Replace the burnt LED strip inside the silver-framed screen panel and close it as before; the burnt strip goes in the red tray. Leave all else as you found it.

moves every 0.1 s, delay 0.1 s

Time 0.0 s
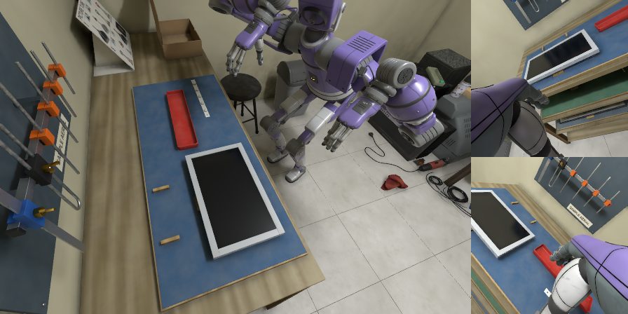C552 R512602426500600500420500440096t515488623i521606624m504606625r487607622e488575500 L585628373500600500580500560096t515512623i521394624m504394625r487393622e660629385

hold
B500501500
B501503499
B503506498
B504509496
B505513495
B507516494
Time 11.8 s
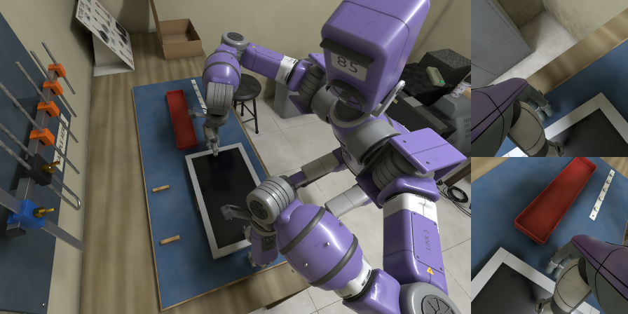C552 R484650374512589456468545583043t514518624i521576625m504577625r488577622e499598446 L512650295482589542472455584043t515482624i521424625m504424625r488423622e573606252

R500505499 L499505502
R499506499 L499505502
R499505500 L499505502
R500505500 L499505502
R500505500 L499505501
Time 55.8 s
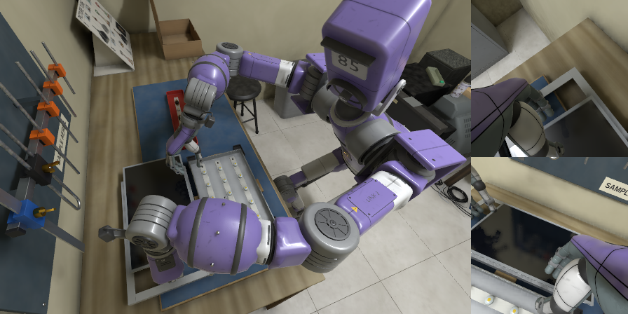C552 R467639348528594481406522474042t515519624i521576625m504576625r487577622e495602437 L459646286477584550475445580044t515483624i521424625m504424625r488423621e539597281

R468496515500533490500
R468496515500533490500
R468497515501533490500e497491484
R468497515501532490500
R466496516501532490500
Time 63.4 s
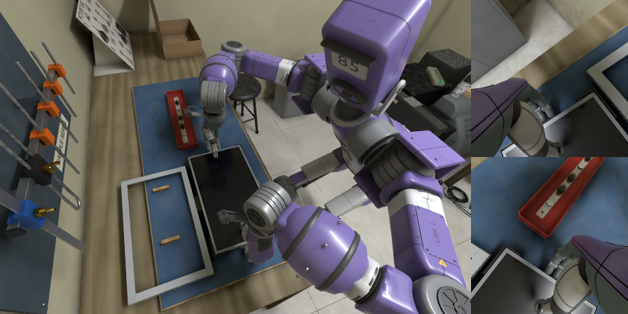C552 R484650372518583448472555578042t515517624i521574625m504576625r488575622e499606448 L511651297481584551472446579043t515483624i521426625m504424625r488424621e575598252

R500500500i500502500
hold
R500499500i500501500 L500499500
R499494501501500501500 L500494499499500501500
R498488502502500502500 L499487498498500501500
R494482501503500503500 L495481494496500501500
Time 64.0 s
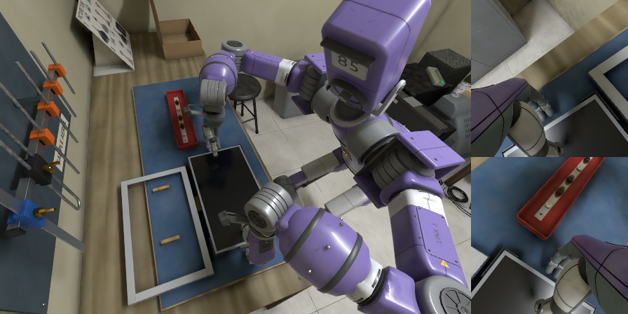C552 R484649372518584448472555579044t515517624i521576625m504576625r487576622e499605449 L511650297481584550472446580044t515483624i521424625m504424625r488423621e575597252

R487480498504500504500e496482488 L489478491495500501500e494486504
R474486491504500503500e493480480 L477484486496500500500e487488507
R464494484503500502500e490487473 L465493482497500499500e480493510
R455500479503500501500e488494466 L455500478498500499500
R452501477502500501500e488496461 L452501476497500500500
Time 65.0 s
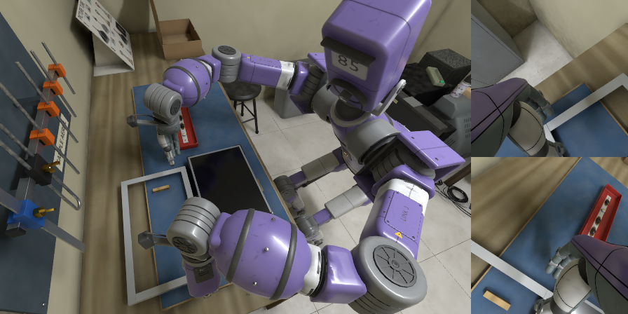C552 R449643356513590457469544584044t515517624i521576625m504576625r487576622e492597417 L477642277483589541472455585044t515483624i521424625m504424625r488423621e553593266

R472513486 L472513487498500501500
R484516491 L484516493498500501500
R493515496 L492514498
R498509499 L497509499
hold
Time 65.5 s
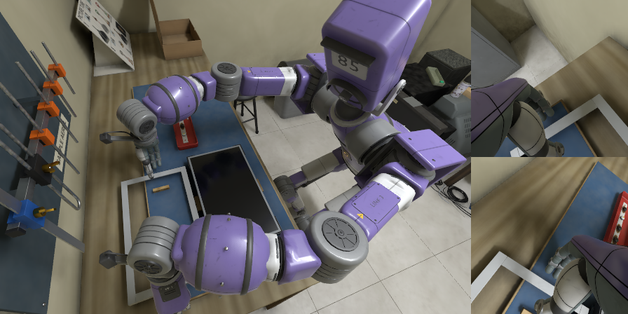C552 R436648349512590459469543585044t515517624i521576625m504576625r487576622e494600399 L464648271483590539471457586044t515483624i521424625m504424625r488423621e541598277

hold
hold
R500503499 L500503501
R501507497 L499506502
R501509495 L499509504
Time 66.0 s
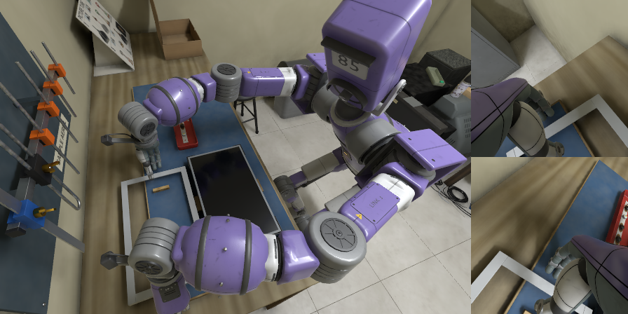C552 R436650349511590459469543585044t515517624i521576625m504576625r487576622e493601400 L464650271482590539471458586044t515483624i521424625m504424625r488423621e541598277

R501509494 L498510506e499501502
R502505494 L498507506
R502502494 L498502505
R501500496 L499500504
R501500497 L499500503
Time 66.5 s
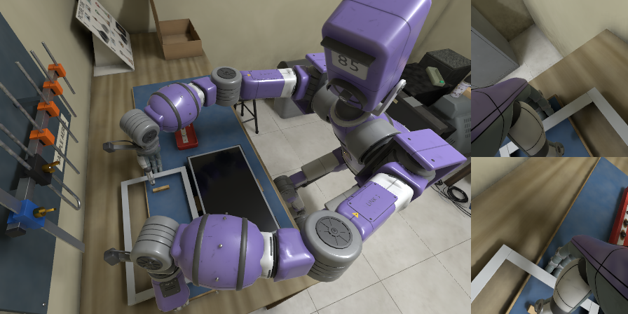C552 R437653347511591459469542585045t515517624i521577625m504577625r487576622e494603398 L463653273482590539471458586045t515483624i521423625m504423625r488423621e540599278

R501499498m500499500 L499498503
R501496498 L499496502m500502500
R501492498i500498500 L499492502i500503500
R501489498 L500489502m500503500
R500486499i500497500 L500486502
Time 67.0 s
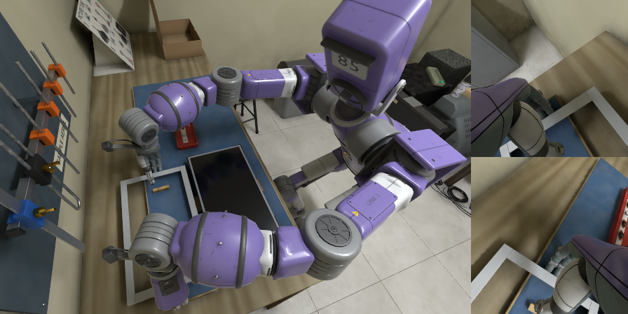C552 R437651346511591459469542585046t515517624i521578626m504578626r487577622e494602397 L463651273482591538471458586046t515483624i521422626m504422626r488423621e540598278

R500484499m500497499 L499484502i499504500m500504500
R500483498i500496500e503487496 L499484502m500504499
R501486498m500497499e502489496 L500486502i499504499
R501491498m500496499 L500491501i500504499m500504499
Ri500496499 Li500504499
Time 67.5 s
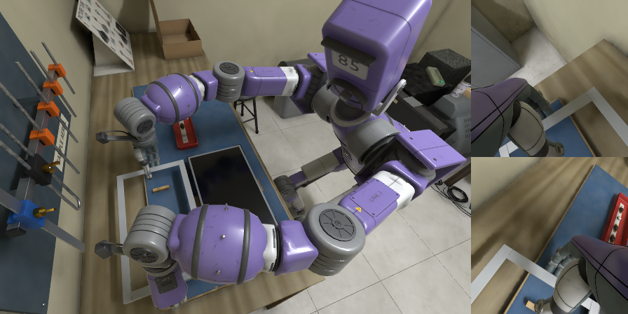C552 R437644346511591459469542585045t515517624i521577626m504578625r487577622e495597395 L463644273482591538471458586045t515483624i520423625m504423625r488423621e540595279

hold
Rm500496500 Lm500504499
Li500504500
R502499498i500496500 L500500503
R505499500 L503500504
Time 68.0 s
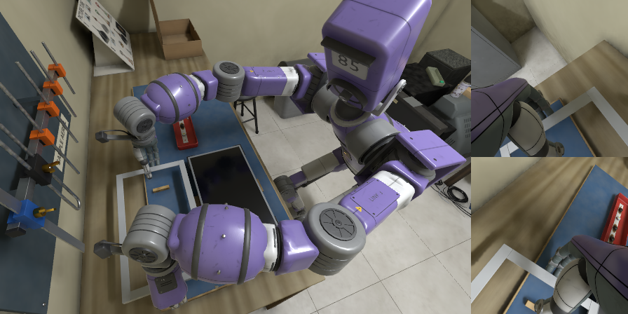C552 R437644346511591459469542585045t515517624i521577625m504577625r487577622e495597395 L463643273482591538471458586044t515483624i521423625m504423625r488423621e540595279

R509499502m500496499 L508499506
R518499506 L516499510
R526498510i499496499m500496499 L524499515m501504500
R535498514 L533498519e525494473
R540497517 L539497521i501504500e528493473
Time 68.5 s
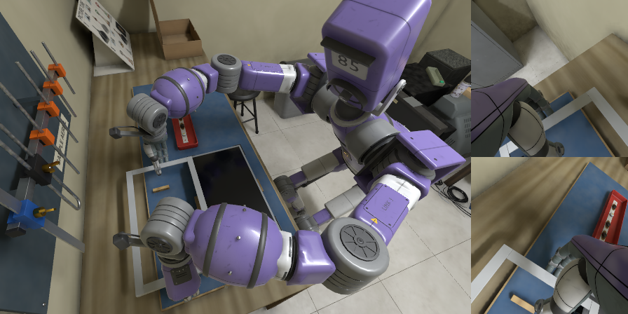C552 R445643351510591459469542585044t515517624i521577625m504577625r487577622e493597406 L471643277482591538471458586045t515483624i521423625m504423625r488423621e546594272

R543497518500499499500e503493541 L542498522e527495476
R545497519m501495499e506488539 L543499523i500505499e525497479
R545497519i500496500e507490536 L543498523502501499500e524498484
R544499519e507497532 L542499523e521498486
R542498518i500495500e508497530 L541498522m499505499
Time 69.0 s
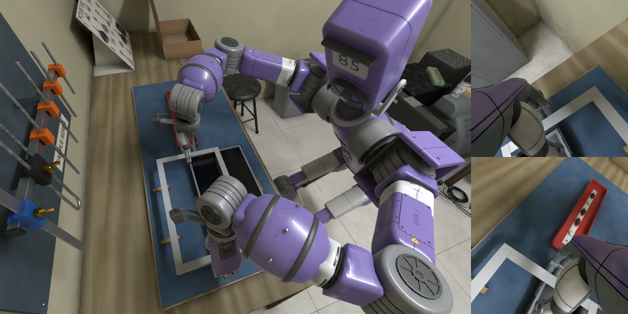C552 R466642362510591460468541585045t515517624i521577625m504577625r487577622e494594427 L493642289482591539471458586045t515483624i521423625m505423626r488423621e560592261

R541498518500500498500 L539498522
R536499515i500495500 L534500519
R528501511 L526502515
R518505506m500495500 L516505510m500505499
R510507502 L508506506
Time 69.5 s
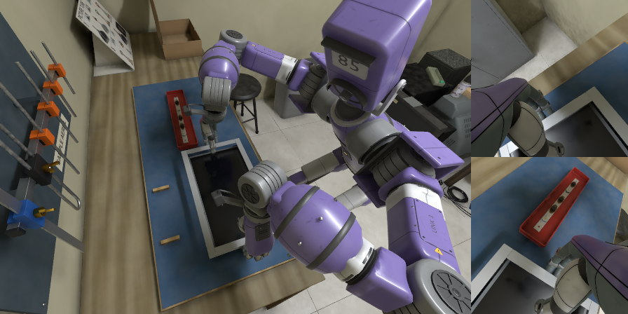C552 R483642371511591460469541586044t515517624i521577626m505577625r487577622e497593440 L509643297483590539471458586044t515483624i521423625m504423626r488423621e569591256

L502505504i499505500m500505498
R501502498m499495499 L500502503
R501500498499500500500
R501500498 Lm501505499
Ri500494499m500495498
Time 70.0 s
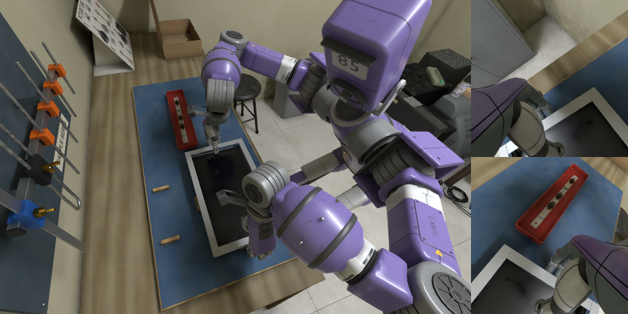C552 R485644371511591460469541586045t515517624i521577626m503577626r487577622e498594441 L511644298483590539471458586044t515483624i520423626m503423625r488423621e570592255

hold
R500502498m501495499 L499502502500500501500i500506499
R500505498498500501500 L499504502m500505500
R500506498 L499505503500500501500i501506499
R501505498 L499505503
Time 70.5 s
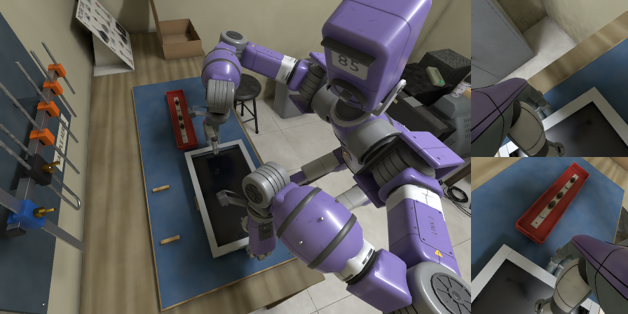C552 R485645371511591459469542585044t515517624i521576625m504576625r487577622e498595442 L511645298482591538471458586044t515483624i521424625m504424625r488423621e570592255

R501505498i500495499 L499505503
R501506497 L499506502
R501507497 L499506502
R501506497 L499506502i499505500
R501504498 L499504502
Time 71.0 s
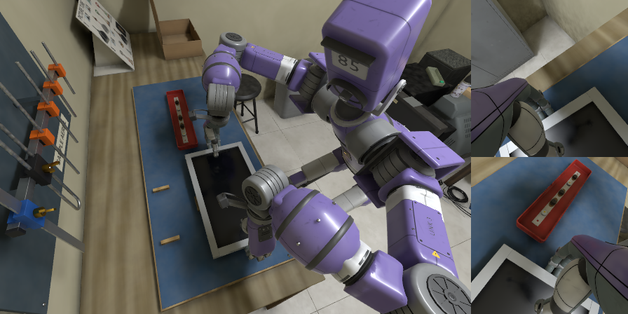C552 R485648371510591459469542585044t515517624i521576625m504577625r487577622e498596442 L511648298482591538471458586044t515483624i522424625m504424625r488423621e569594255

hold
L499501503i500506499
hold
L500500502m500505499
R500500501i500495500 L501500499
R499499504 L502499496
R498497506500499499500 L502497495m500504499
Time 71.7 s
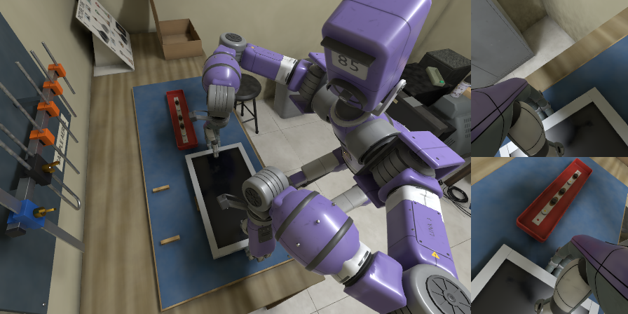C552 R485648372511591459469542585043t515517624i521575625m504576625r487577622e498597443 L511649298482591538471458586043t515483624i521425625m504425625r488423621e570594255

R498495505 L502495495i500502500m500502499
R499492503500500500500i500502500m500502500 L501492497i500498500m500497500
R500489500i500504500m500504501 L500490500i500495501m500496501
R502490495i500504500 L499490504m500496501
R503492491 L497491508e495490505
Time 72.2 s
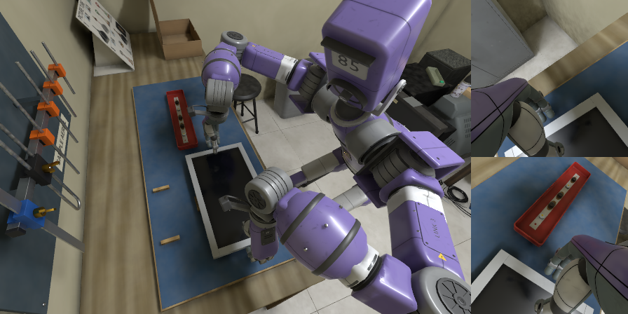C552 R484645374511591459468542585042t515517624i521574625m504574625r487577622e498596444 L512646296482590539472458586042t515483624i521426625m504426625r488423621e572593254

R504496489m500501500 L496495511i500499500e491491507
R503498489 L496499512e489497507
R503501491 L497502509
R501503494 L499502505
L499501502
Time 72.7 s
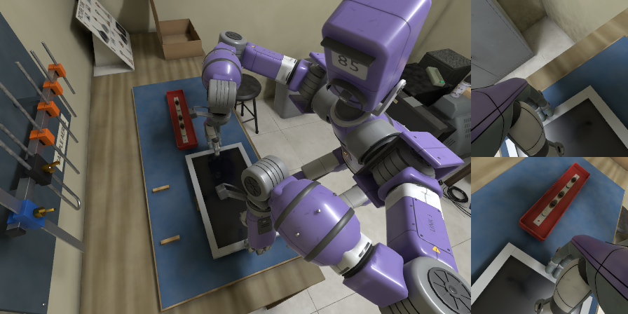C552 R486643369511591459468542585044t515517624i521576625m504576625r487577622e497595440 L510644301482591539471458586044t515483624i521424626m504424625r488423621e568591256

hold
hold
hold
R500502501 L500502500
R500505501 L500504500
R500506501 L500506500
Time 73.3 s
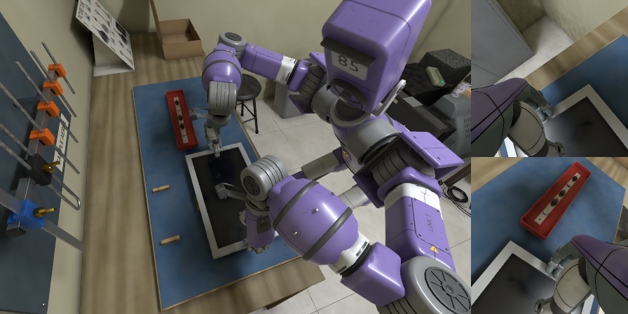C552 R486644368511591459468542585044t515517624i521576625m504576625r487577622e497595439 L510644301482590539472457586044t515483624i521424626m504424625r488423621e567591257

R501505500 L500505500
R501504500 L500505500
R500506500 L500506501i500499500
R500507499e500499499 L500507501
R500508499i500502501 L500508501501500499500
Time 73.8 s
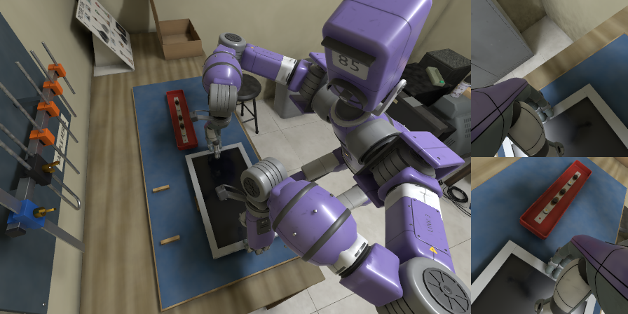C552 R486646368511591459468542585042t515517624i521575625m504575625r487577622e497596439 L510646301481591538472458586043t515483624i521425625m504425625r488423621e567592256

Ri500503501m499503501 L500508502i500497500
Ri500504501 Lm500498501
R501506498i500505501m499505501 Li500496501m500497501
Ri500506501 Li500495501m500496502
Rt500498500i500509501m500508501r500502500 L500506502t500503500i500492501m500493502r500498500
R500501500t500492500i500516501m500515501r500508500 L500501501t500508500i500485501m500486502r500492500
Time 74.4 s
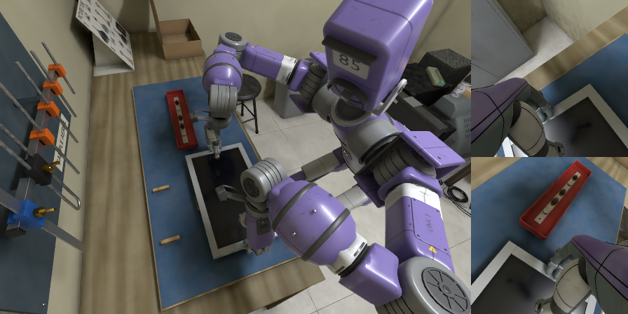C552 R486646369510591460468541585042t515517624i521574625m504574624r487577622e497595439 L510646301482591538471459586042t515483624i521426625m504426624r488423621e567592257

R500494502t500487500i500524500m500523501r500513500 L501494498t500513500i500477500m499478501r500487500
R498481507500500499500t500485500i500531498m500528499r500515500 L503481492t500515500i500471498m499472499r500485500
R497469512501500500500i500526496m500523498 L505469488500500500500i500475497m500476498
R498458519502500501500i500502500m500503500 L510459483498500499500i500497500m500495499
R500457525504501501500i500491502m500493501 L515458480496500498500i500508502m500507501e517482497
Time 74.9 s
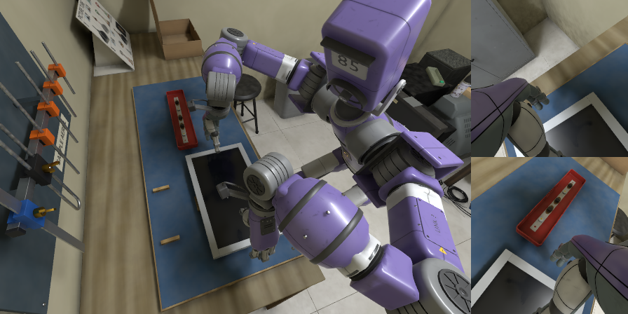C552 R485637372511591460468541585090t515500624i521606623m504605624r487594622e498592441 L511637298482591538471458586090t515500625i521394623m504395624r488406621e570590256

R501460526504500501500i500489502m500490501 L516461479495500499500i500511502m500510501e517483498
R501467523504500501500e513479512 L514467481496500499500e515487498
R501475518503500501500e513479510 L511475486497500499500e511491499
R501484511e510483506 L507484491498500499500e506493500
R500494505501500500500 L503493496
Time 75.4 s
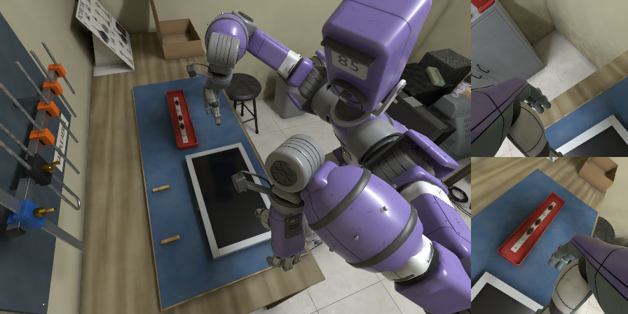C552 R485619384508594466468535588080t515499624i521594625m504595625r487594622e504582448 L519619288484593532470465589080t515501624i521406626m504405625r488405621e578582255

hold
hold
hold
hold
hold
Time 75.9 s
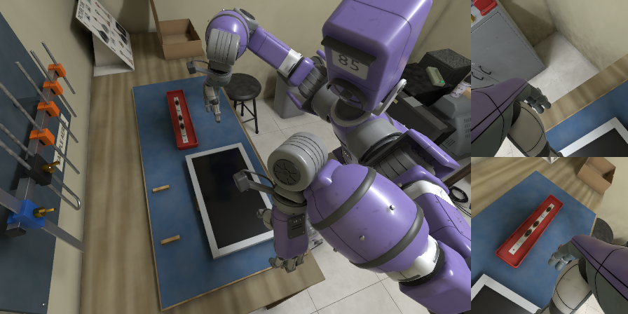C552 R485618385508594466468535588080t515499624i521594625m504595625r487594622e505580449 L519618288485594531470465589080t515501624i521406626m504405625r488405621e578582255

R500500500
hold
hold
hold
hold
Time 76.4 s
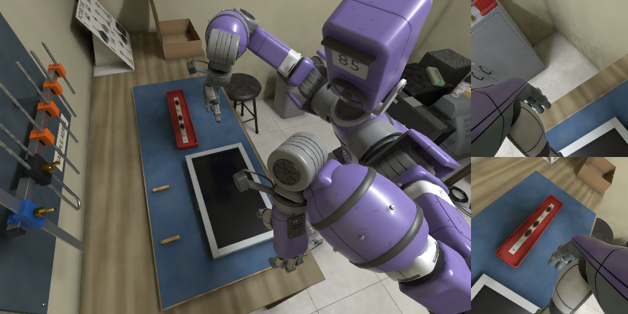C552 R485618385508594466468535588080t515499624i521594625m504595625r487594622e505580449 L519618288485594531470465589080t515501624i521406626m504405625r488405621e578582255

done
